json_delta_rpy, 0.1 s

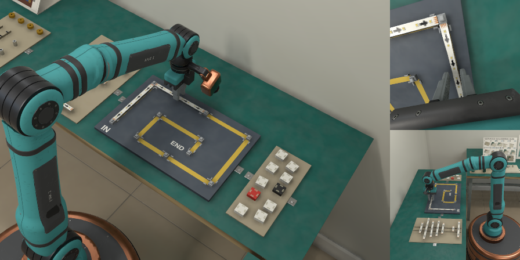R 619 -174 34, 0 0 -100, 97 -23 0, 23. Camera -392 -541 1179, 60 18 -78, 36 -93 7

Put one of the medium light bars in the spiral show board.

{"arm": {"position": {"x": 0.9, "y": 14.0, "z": 5.3}}}
